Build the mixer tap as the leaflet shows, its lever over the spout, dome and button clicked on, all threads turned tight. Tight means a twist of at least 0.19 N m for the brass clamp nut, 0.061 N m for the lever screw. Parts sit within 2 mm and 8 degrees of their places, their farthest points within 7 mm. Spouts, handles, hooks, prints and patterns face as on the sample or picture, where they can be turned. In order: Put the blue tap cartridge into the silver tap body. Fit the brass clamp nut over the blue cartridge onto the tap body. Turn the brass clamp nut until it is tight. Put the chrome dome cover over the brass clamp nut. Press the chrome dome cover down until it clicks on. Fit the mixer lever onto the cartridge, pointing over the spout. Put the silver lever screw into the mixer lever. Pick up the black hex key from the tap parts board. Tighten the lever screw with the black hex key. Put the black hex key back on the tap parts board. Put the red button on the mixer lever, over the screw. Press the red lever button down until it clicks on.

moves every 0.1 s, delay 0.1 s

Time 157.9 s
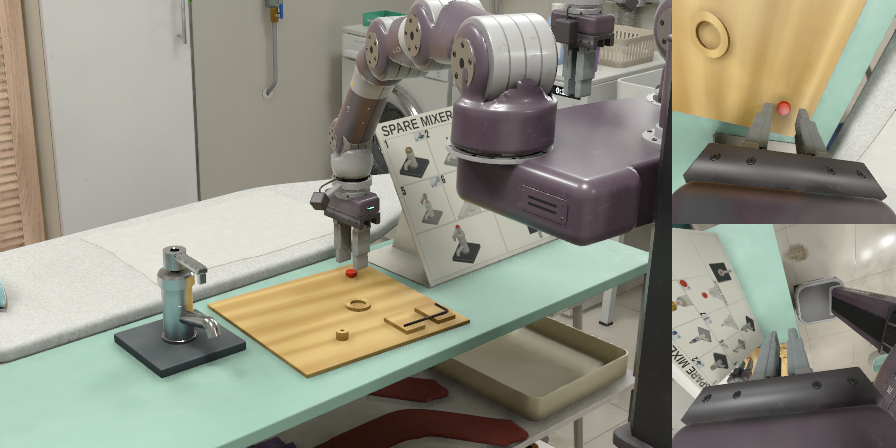C521 R596604673501600501558500418014e615491635 L504683681500600500435500576034e522577635

hold
L500499499
hold
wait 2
L500505498
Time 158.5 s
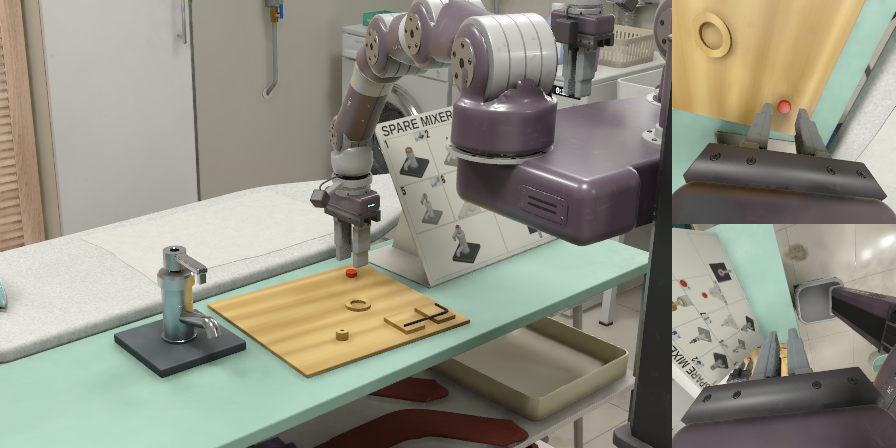C521 R596604673501600501558500418014e615491635 L504683681500600500435500576034e522576635

L499511498
L499511498
L500507499
L500504499
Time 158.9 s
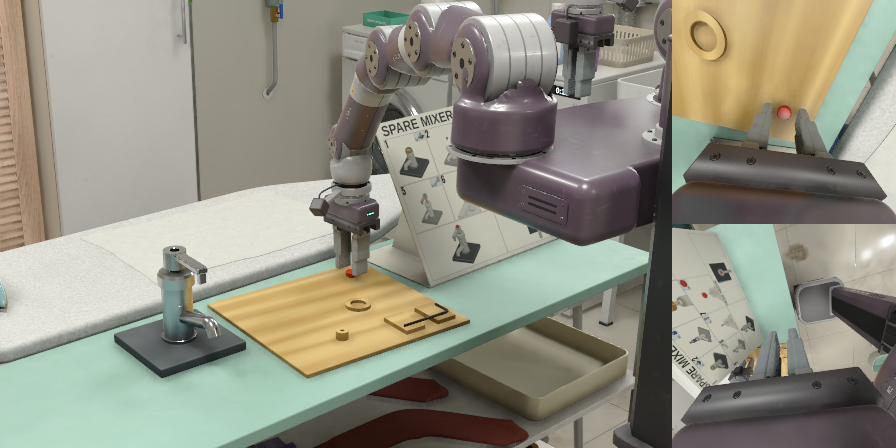C521 R596604673500600501558500418014e615491635 L504687681500600500435500576034e522580635

hold
L500500499
hold
hold
